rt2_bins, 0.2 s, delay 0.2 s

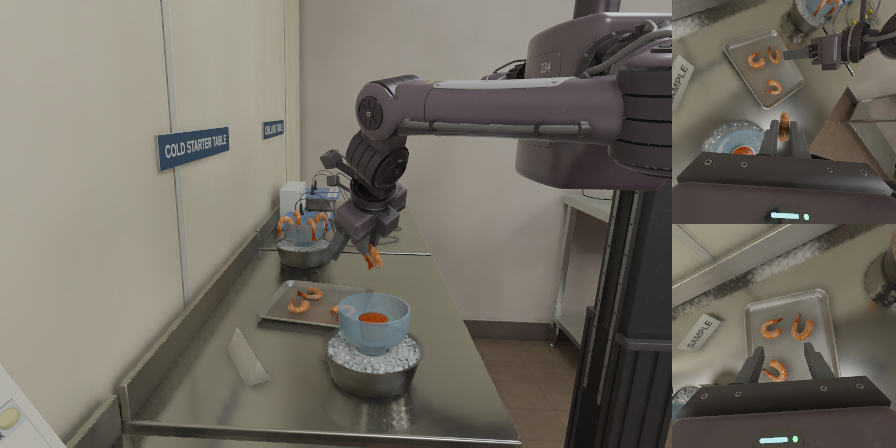R 516 -73 119, 49 9 -87, -19 -96 -21, 57. L 440 133 213, 3 -63 -77, -71 -56 43, 15. Base. Camera 453 862 435, 6 -97 -25, -100 -6 2

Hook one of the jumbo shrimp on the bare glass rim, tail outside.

0 139 121 115 120 140 107 124 129 134 125 137 104 118 224 128 128 128
